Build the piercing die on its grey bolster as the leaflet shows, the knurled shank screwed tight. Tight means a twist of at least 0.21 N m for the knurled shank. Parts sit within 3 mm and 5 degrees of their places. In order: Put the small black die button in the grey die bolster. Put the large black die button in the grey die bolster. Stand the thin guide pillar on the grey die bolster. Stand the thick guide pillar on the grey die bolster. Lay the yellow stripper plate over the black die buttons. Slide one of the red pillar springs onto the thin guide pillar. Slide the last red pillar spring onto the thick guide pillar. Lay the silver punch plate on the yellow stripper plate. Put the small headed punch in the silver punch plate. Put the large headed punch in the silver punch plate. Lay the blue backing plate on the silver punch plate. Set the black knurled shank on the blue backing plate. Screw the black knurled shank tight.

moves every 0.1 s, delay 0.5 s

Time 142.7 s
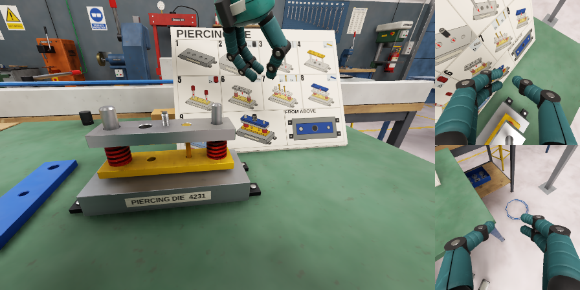C526 R628518262532568566590500456044t500469646i512530647m488530647e605453154 L523506342546577545569501428016t500517645i512484647m488484646e426449334 E546526

L499491500t500504500i500496499m500496500
L497480501t500510500i500490499m500490500
L492465505500498500500
L486456510499497501500
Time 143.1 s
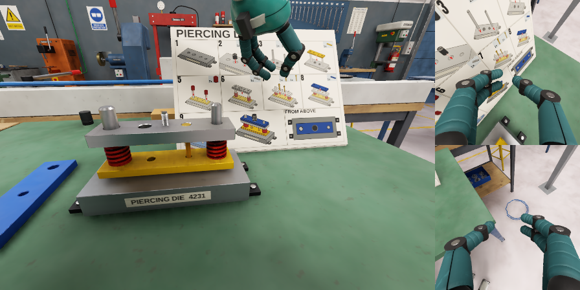C526 R628518262532568566590500457044t500469646i512530647m488530647e605453154 L527505345548572550572500431016t500517645i512484647m488484646e429450335 E546526

L479451517497499503500
L473452524495501505500t500501500
L469456531494503506500
L467462535493504507500
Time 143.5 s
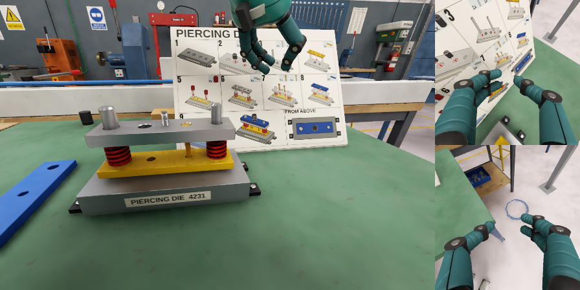C526 R628518262532568566590500457044t500469646i512530647m488530647e605453154 L526500345548572550572500431027t500523646i512478646m488478646e426447334 E546526

L464469540492504507500
L462476542492505508500
L460485544492507509500e499497498
L460494545493509509500e503499501
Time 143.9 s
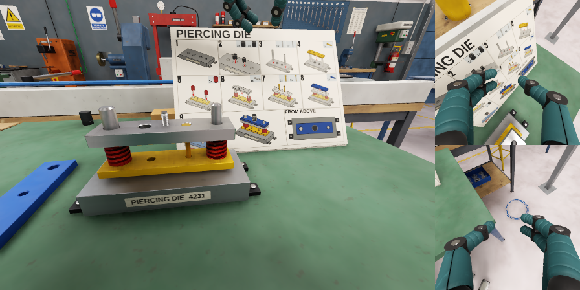C526 R628518262532568566590500457044t500469646i512530647m488530647e605453154 L517479354544577547573500431035t500527645i512474646m488474646e416441329 E546526

L460506545493511509500e508501504
L460517543493512510500
L463527539494513511500
L466537535494513511500
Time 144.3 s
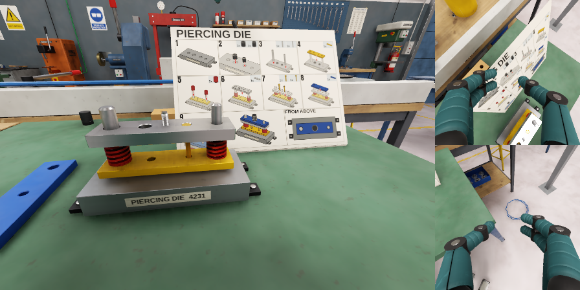C526 R628518262532568566590500457044t500469646i512530647m488530647e605453154 L501467371538586535568500426036t500527645i512474646m488474646e412440326 E546526

L471546529494514511500
L476551524495515512500
L481555519497516512500
L485557514497515511500
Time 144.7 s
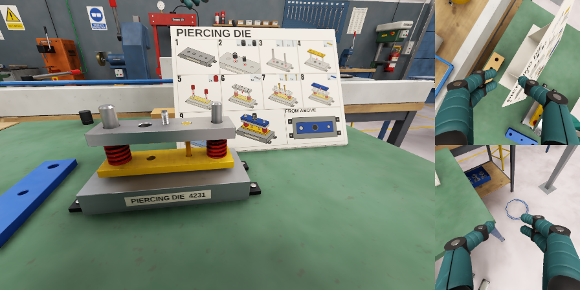C526 R628517262532568566590500456044t500469646i512530647m488530647e605453154 L483470389530593519555499416036t500527645i512474646m488474646e417441329 E546526

L489558509498513510500
L494554506499512509500
L497542503499509506500
L499530501499505504500
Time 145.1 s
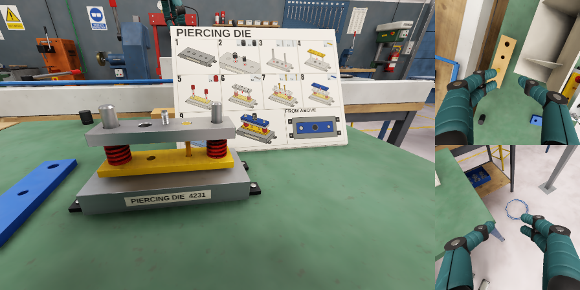C526 R628517262532568566590500456044t500469646i512530647m488530647e605453154 L471491401517598506535499407036t500527645i512474646m488474646e427448334 E546526

L499518501500502503500
L500510501
L500504500500501500500
hold
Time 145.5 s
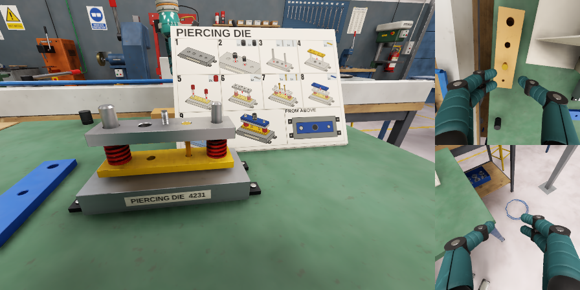C526 R628517262532568566590500456044t500469646i512530647m488530647e605453154 L467516404502600500516500401036t500527645i512474646m488474646e433457337 E546526

hold
L501506500t500496500i500503500m500504500
L501512500t500495500i500504500m500505500
L500516500t500495500
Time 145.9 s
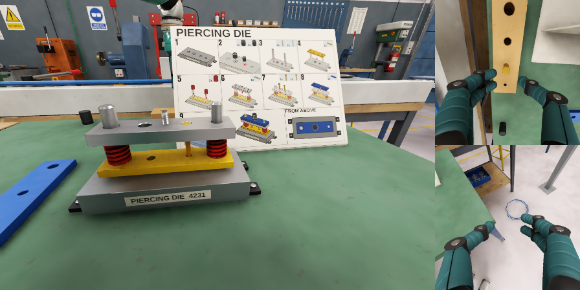C526 R628517262532568566590500457044t500469646i512530647m488530647e605453154 L467521405500600500514500401036t500527645i512474646m488474646e434459338 E546526

L500517500t500495500i500504500m500505500
L500516500t500495500i500504500m500505500
L500513500t500495500i500504500m500505500
L500509500t500495500i500504500m500505500
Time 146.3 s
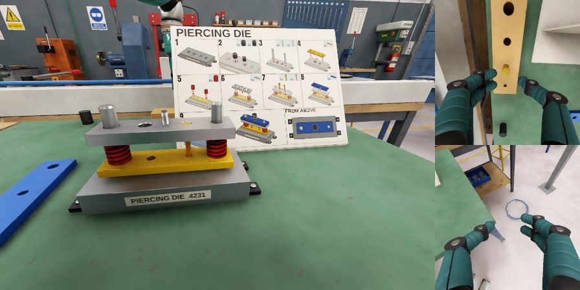C526 R628517262532568566590500456044t500469646i512530647m488530647e605453154 L467523405500600500513500401032t500525645i512475646m488476646e434460338 E546526

L500505500t500495500i500504500m500505500
Lt500495500i500504500m500505500
Lt500495500i500504500m500505500
Lt500501500i500504501m500499500
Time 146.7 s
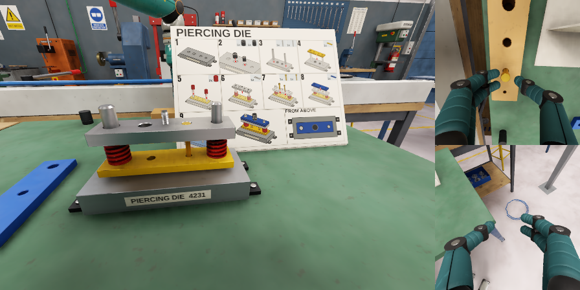C526 R628517262532568566590500457044t500469646i512530647m488530647e605453154 L467530405500600500513500401021t500519645i512480646m488482646e434463338 E546526

Lt500498499i500501500m500502499
Lt500494497i500503498m500505498
Lt500491497i500503498m500506498
L500499500i500504498
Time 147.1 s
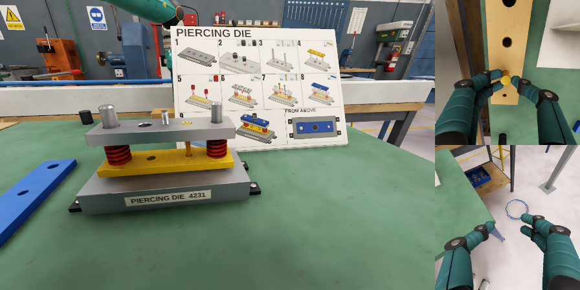C526 R628517262532568566590500457044t500469646i512530647m488530647e605453154 L467532405500600500513500401011t500513646i512484646m488486647e434464338 E546526

hold
L500497500t500494498i500505498
L500493500
L500488500
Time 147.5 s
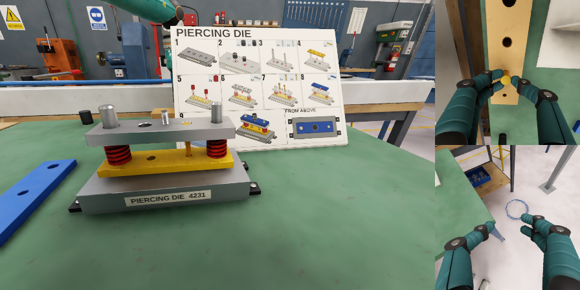C526 R628517262532568566590500456044t500469646i512530647m488530647e605453154 L467532405500600500513500401009t500512645i512485646m488488647e434464338 E546526

L500479501e502488499
L500471500
L496467496t500493497i500506498m500507498
L492469493500500501500t500492496m500507497
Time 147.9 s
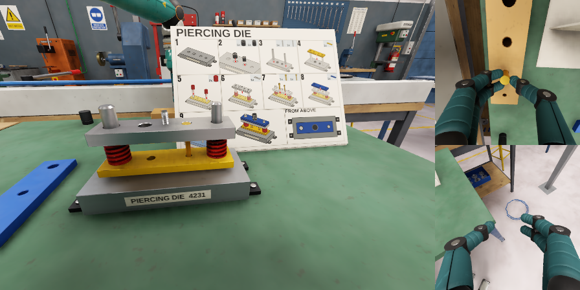C526 R628517262532568566590500457044t500469646i512530647m488530647e605453154 L467531405500600500513500401008t500512645i512485646m488487647e434463338 E546526

L491474492t500491496i500507497m500507497
L492482492
L495491495
hold
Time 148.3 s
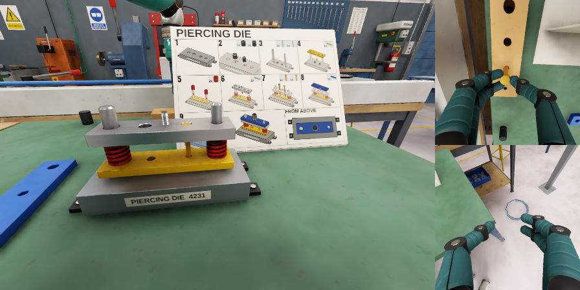C526 R628518262532568566590500457044t500469646i512530647m488530647e605453154 L467522405500600500513500401008t500512645i512485646m488488647e433458337 E546526

L500500500
hold
hold
B497504503
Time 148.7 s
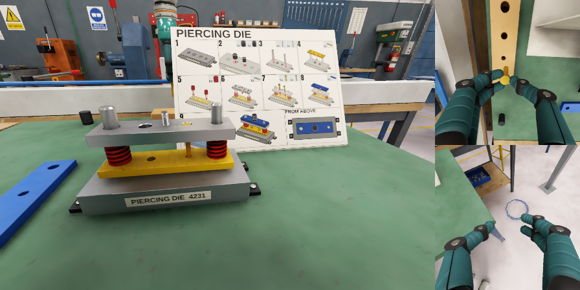C526 R628518262532568566590500457044t500469646i512530647m488530647e605453154 L463512401500600500513500401007t500511645i512485646m488488646e427453336 E546526

B491510507
B484516512
B478522517
B473528520
B470531523
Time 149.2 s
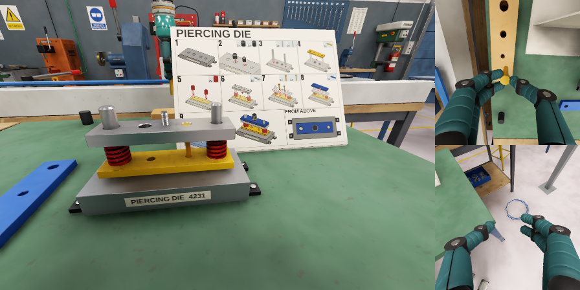C526 R628518262532568566590500456044t500469646i512530647m488530647e605453155 L463512401500600500513500401007t500511645i512485646m488488646e427453336 E546526

B468533524
B468533525
B469532524
B471530522
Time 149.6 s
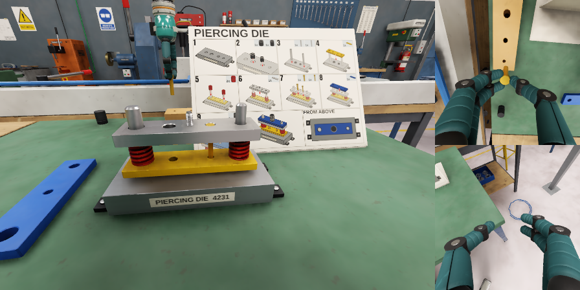C526 R628518262532568566590500457044t500469646i512530647m488530647e603453156 L463512401499600500513500401007t500511645i512485646m488488646e424453335 E546526

B475526519
B480521516
B486515512
B492508507
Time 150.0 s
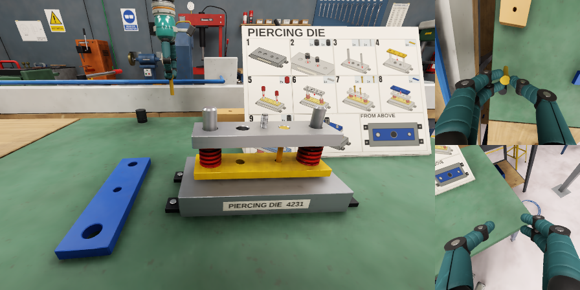C526 R628518262532568566590500457044t500469646i512530647m488530647e603453156 L463512401500600500513500401007t500511645i512485646m488488646e424453335 E546526

hold
hold
hold
hold
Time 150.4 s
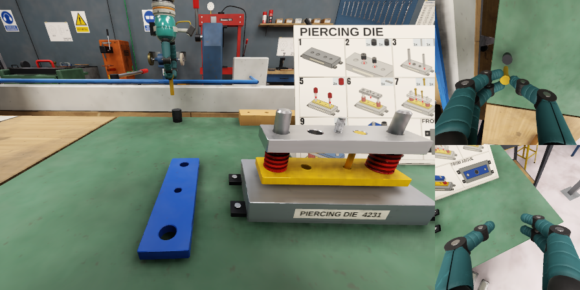C526 R628517262532568566590500456044t500469646i512530647m488530647e605453155 L463512401500600500513500401007t500511645i512485646m488488646e427453336 E546526

hold
hold
hold
hold
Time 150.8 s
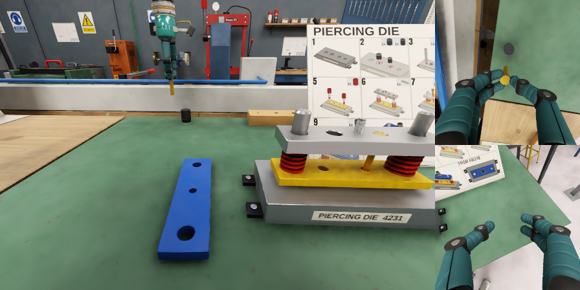C526 R628518262532568566590500456044t500469646i512530647m488530647e605453154 L463512401500600500513500401007t500511645i512485646m488488646e427453336 E546526

L506498492
L514496483
L524493471
L532492460
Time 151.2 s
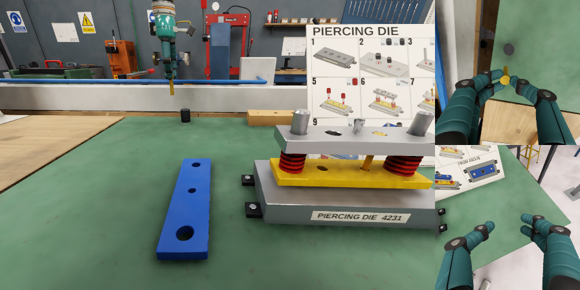C526 R628518262532568566590500456044t500469646i512530647m488530647e605453154 L463512401500600500513500401007t500511645i512485646m488488646e427453336 E546526

L537490454
L540490451500501500500
L541491450500502500500
L541491449499503500500e509493501
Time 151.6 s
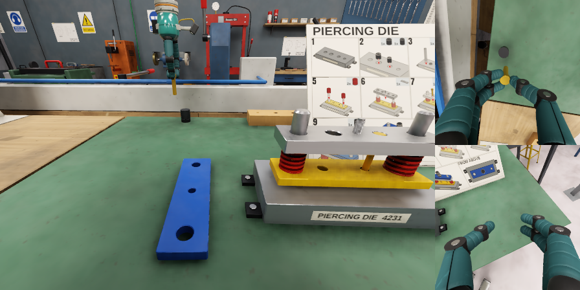C526 R628518262532568566590500457044t500469646i512530647m488530647e605453154 L470510392500600500513500401007t500511645i512485646m488488646e424451334 E546526

L540492450499503500500e514492502
L540492450499504500500
L541493450499504500500
L541494450499504500500
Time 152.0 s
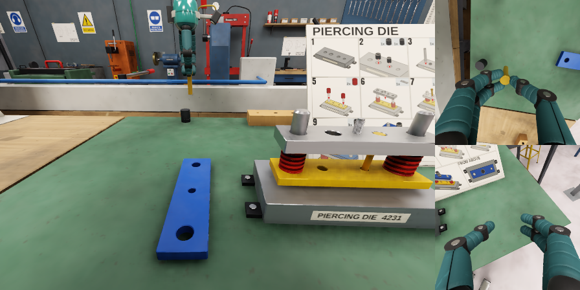C526 R628518262532568566590500457044t500469646i512530647m488530647e605453154 L485506373499600501511501401007t500511645i512485646m488488646e423448333 E546526

L541494450500504499500
L541494450500504499500
L541496450500503500500e542493500
L540498450499503500500
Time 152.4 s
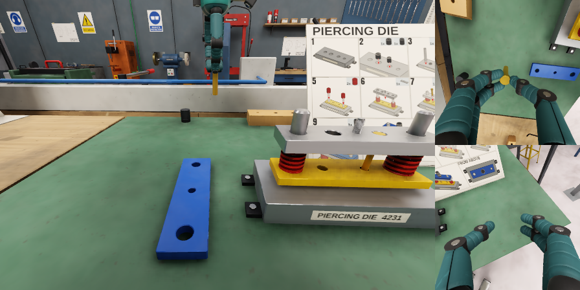C526 R628518262532568566590500456044t500469646i512530647m488530647e605453154 L502503351499600500506500400007t500511645i512485646m488488646e431446335 E546526

L540500451499503499500
L536504455500503499500
L528507465500502500500
L519509477500502500500
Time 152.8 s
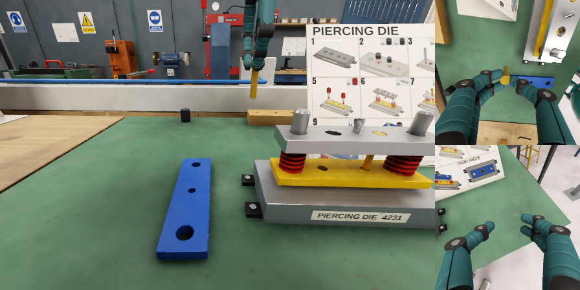C526 R628518262532568566590500456044t500469646i512530647m488530647e605453154 L520501330499600500501500400007t500511645i512485646m488488646e446444336 E546526

L510509488
L504507495
L501504499
hold
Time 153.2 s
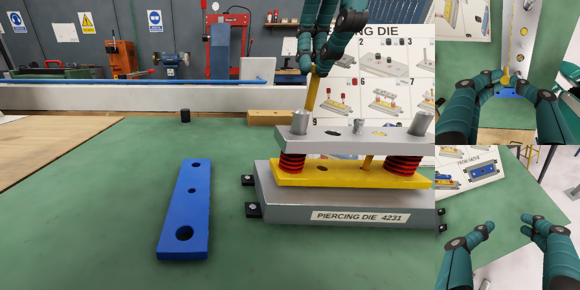C526 R628518262532568566590500456044t500469646i512530647m488530647e605453154 L535503311499600500497500400007t500511645i512485646m488488646e464445334 E546526

hold
hold
L500500499
L500499496
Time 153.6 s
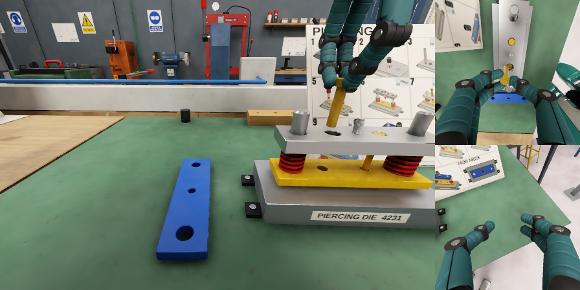C526 R628518262532568566590500457044t500469646i512530647m488530647e605453154 L538505308500600500496500400007t500511645i512485646m488488646e468446333 E546526

L500499495
L499499495
L499501495
L500503497
L500505499
L500505500
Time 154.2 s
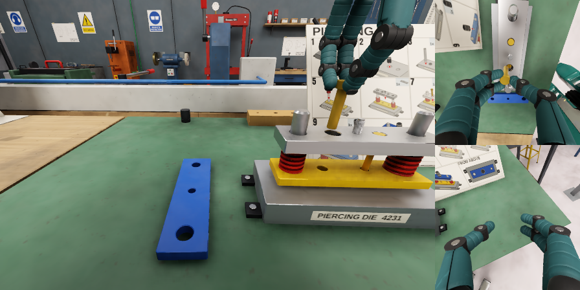C526 R628518262532568566590500457044t500469646i512530647m488530647e605453154 L538505307500600500496500400007t500511645i512485646m488488646e469446333 E546526

L500505500
L500505500
L500505500
L500505500t500492497i500508497m500506498
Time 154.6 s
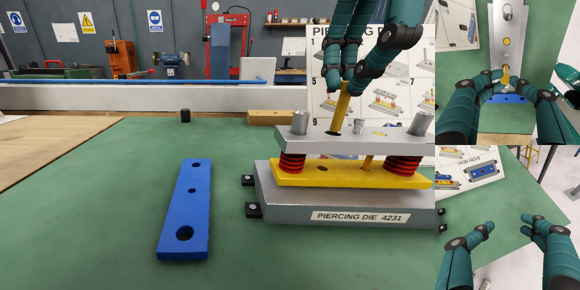C526 R628518262532568566590500456044t500469646i512530647m488530647e605453154 L538506305500600500496500400007t500511645i512485646m488488646e469446333 E546526

L500505500
L500505500
L500505500e500499500
L500506500
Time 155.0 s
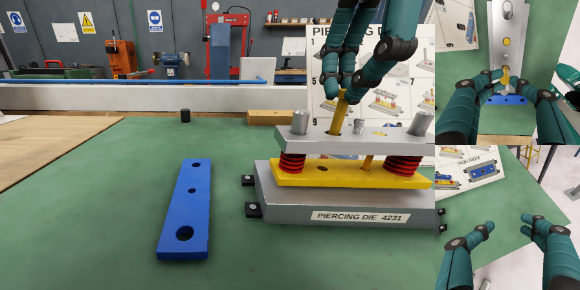C526 R628518262532568566590500457044t500469646i512530647m488530647e605453154 L538509305500600500496500400007t500511645i512485646m488488646e469447333 E546526

L500505500
L500505500
L500505500
L500505500
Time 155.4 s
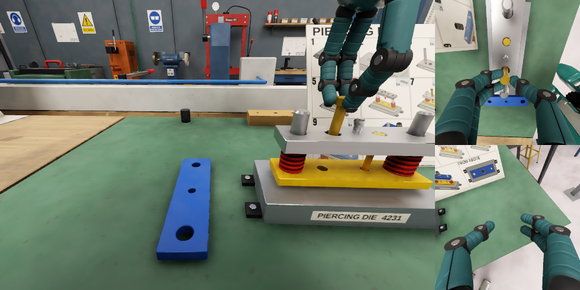C526 R628518262532568566590500457044t500469646i512530647m488530647e605453154 L538511305500600500496500400008t500511645i512485646m488488646e469448333 E546526

L500505500
L500505500
L500505500
L500505500
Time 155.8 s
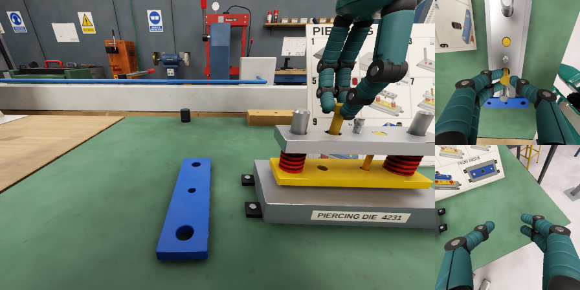C526 R628518262532568566590500457044t500469646i512530647m488530647e605453154 L538513305500600500496500400008t500511645i512485646m488488646e469449333 E546526

L500505500
L500505500t500495498i500506498m500504499
L500504500
hold
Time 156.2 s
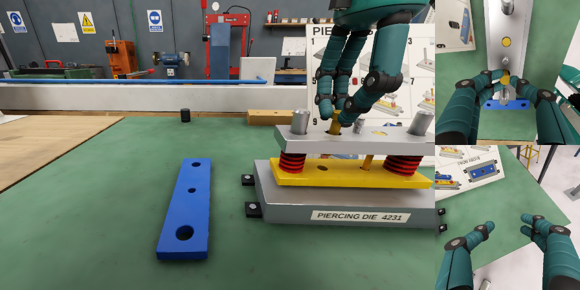C526 R628518262532568566590500456044t500469646i512530647m488530647e605453154 L538515305500600500496500400008t500511645i512485646m488488646e470450334 E546526

hold
hold
R491498497499499501500t500492500i500508500m500508500 L500501500t500497499i500503499m500502499
R479496494497498501500t500483500i500516500m500517500 Lt500499500i500501500m500501500
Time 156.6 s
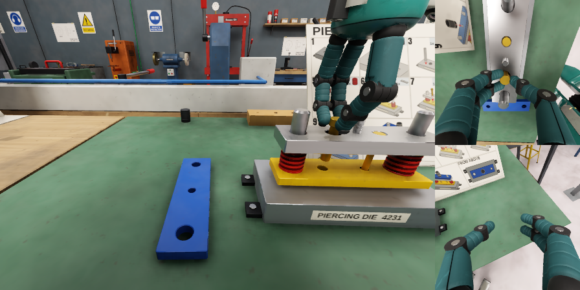C526 R628518262532568566590500456044t500469646i512530647m488530647e605453154 L537518305500600500496500400008t500512645i512485646m488488647e470451334 E546526

R463494492494497502500t500483500i500516500m500516500 Lt500501500i500498500m500498500
R450493492492495503500m500511500 L500498500t500503500i500497500m500497500
R442491493490494504500 L500494500t500504500i500496500m500496500
R439492495489493504500t500499500e500486516 L500489500t500505500m500495500
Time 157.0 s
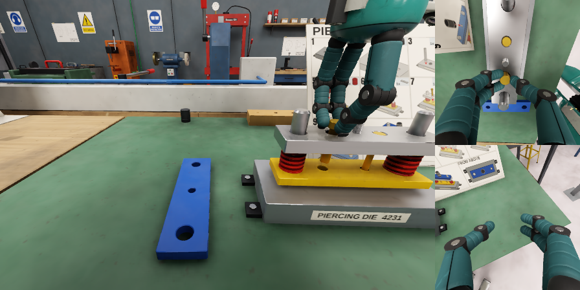C526 R626517261531569566590500457047t500467646i512532647m488532647e605452154 L537518305500600500496500400008t500512645i512485646m488488647e470451334 E546526

R436492499488493504500 L500480500t500504500i500499500
R437493502487492504500 L500473502i500501500m500498500
R437494505486492504500 L497477508500498498500
R437494508485492504500e497484557 L494485517500494496500t500501500
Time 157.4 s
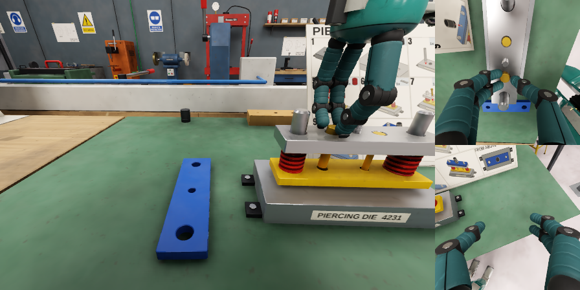C526 R603514258523578558593500464079t500451646i512547647m488548647e604449154 L537516305500600500496500400016t500516646i512481646m488484647e470451334 E546526

R437495511485492503500e492483563 L488492533501488492500
R438496514486492503500e485485567 L483496547501483487500
R438497518486492503500 L480497555502480484500
R439499520486492502500 L479499556504477483500
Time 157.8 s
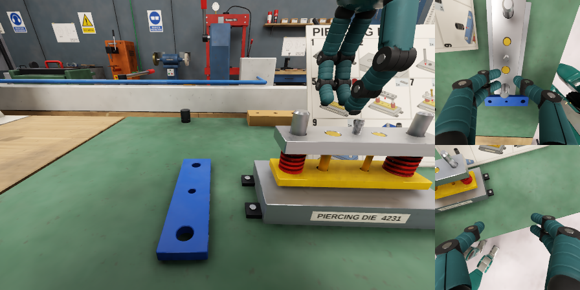C526 R579512259513587547596500473079t500451646i512548647m488548647e605444169 L537508306501600500497500400020t500519646i512482646m488482647e467447334 E546526

R441500523487492501500 L481499554506476482500e448498496
R442502526487493501500 L481500553507476483500e453500494
R442504529488493501500 L481500552509476484500e460502493
R444507531490494501500 L482502551510476484500e468503493
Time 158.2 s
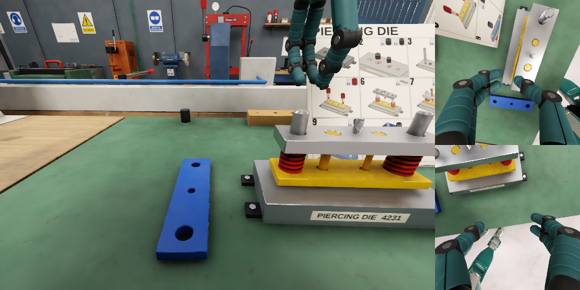C526 R552511265504596528599500485079t500451646i512548647m488548647e599437198 L531505325517598504520500402021t500520646i512482646m488482647e448447337 E546526

R445509534492495500500 L482501553512476485500
R447513535494496500500 L481502554513477487500
R450517537 L482500553513479488500
R454522538 L484501550513480490500
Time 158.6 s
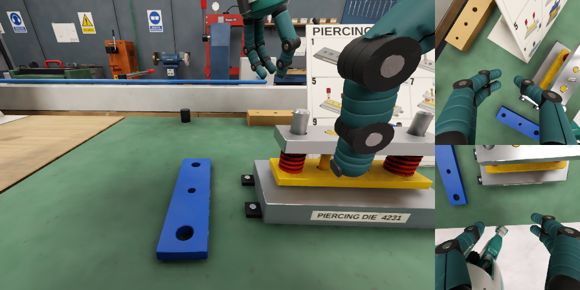C526 R527511276501600509600500495079t500451646i512548647m488548647e582437226 L524505348536590523553500415021t500520646i512482646m488482647e428447335 E546526

R460530535 L488502539510485494500
R468536531 L492501526506491497500
R480535522 L496500513503496498500
R490529513 L499500504
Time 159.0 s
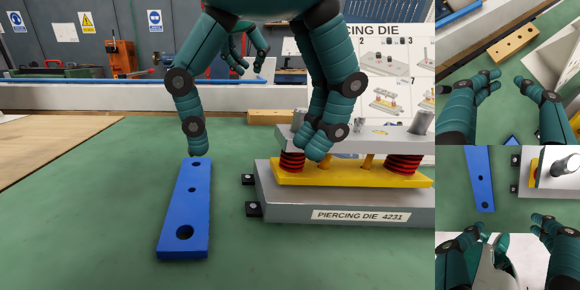C526 R504516291500600499600500501079t500451646i512548647m488548647e559444245 L516505372541575551578500438021t500520646i512482646m488482647e419449332 E546526

R497519506
R500512502
hold
hold
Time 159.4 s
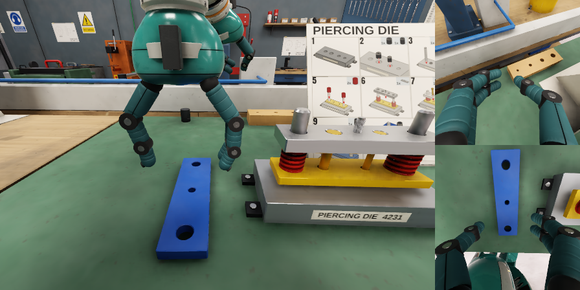C526 R490530304501600499600499501079t500451646i512548647m488548647e540457253 L512505384537567564587500451021t500520646i512482646m488482647e419451333 E546526

hold
R503504503500501501500t500506500i500496500m500496500
R505508506
R505512506500501500500i500495500m500496500
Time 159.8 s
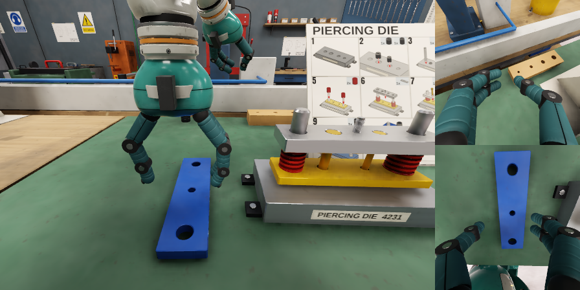C526 R489536306501600500600499501079t500451646i512548647m488548647e538460254 L512505384537567565587500451021t500520646i512482646m488482647e419451333 E546526

R504514505500501499500i500495500m500495500
R503514503500501500500t500504500i500495500
R501512501t500504500i500495500m500495500
R501508500t500505500i500495500m500495500
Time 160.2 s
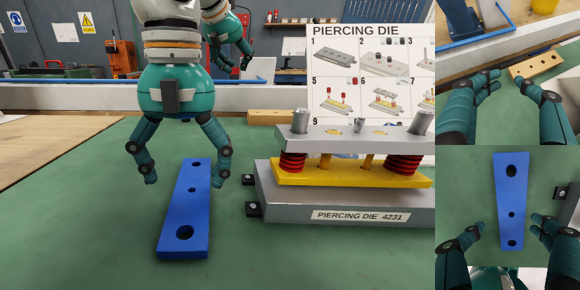C526 R490537307500600500600500500073t500455646i512545647m488545647e538462254 L512505384537567564587500451021t500520646i512482646m488482647e419451333 E546526

R500505500t500505500i500495500m500495500
Rt500505500i500495500m500495500
Rt500505500i500495500m500495500
Rt500505500i500495500m500495500
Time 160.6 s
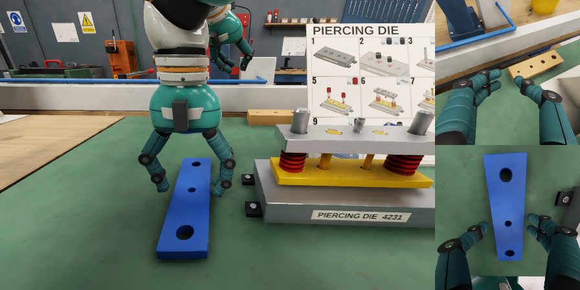C526 R492543309500600500600500499064t500459646i512540647m488541647e537466254 L512505384537567564587500451021t500520646i512482646m488482647e419451333 E546526

Rt500505499i500496499m500496499
Rt500517496i500487497m500487497
Rt500527491i500479495m500479495
Rt500531489i500476494m500476494
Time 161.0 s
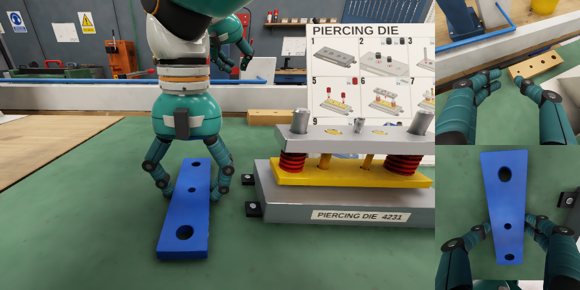C526 R492544309500600500600500499053t500465646i512535647m488535647e537466254 L512505384537567564587500451021t500520646i512482646m488482647e419451333 E546526

R500499500t500531489i500475493m500475493
R500496500500501500500
R500488500500503500500
R501476500500507500500
R504459500500515500500e505471497
R507445499500522500500
R511441499500527500500
R516446497499529500500
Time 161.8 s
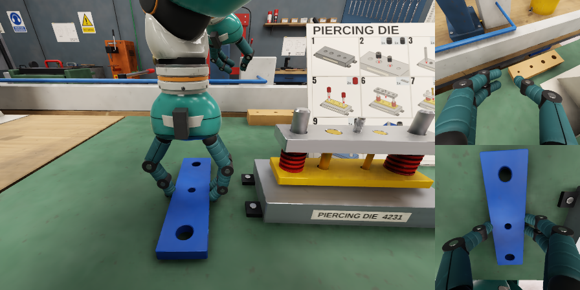C526 R492543308500600500600500497050t500467645i512534646m488534646e537465254 L512505384537567564587500451021t500520646i512482646m488482647e419451333 E546526

R522451496500529499500
R527456494500529499500
R533463492499530500500
R537469492499530500500
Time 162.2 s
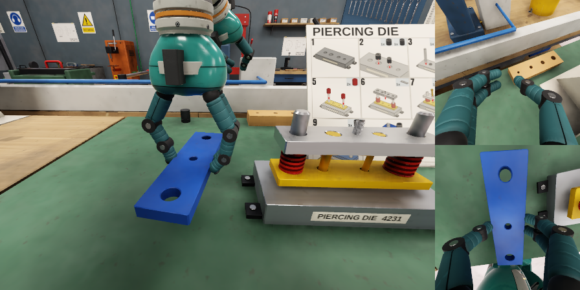C526 R494524308500600500595500468050t500467645i512534646m488534646e541453252 L512506384537567564587500451021t500520646i512482646m488482647e419452333 E546526

R542477491500530499500
R545483489500529499500 L500500500
R548491488499529500500
R550497488499529500500
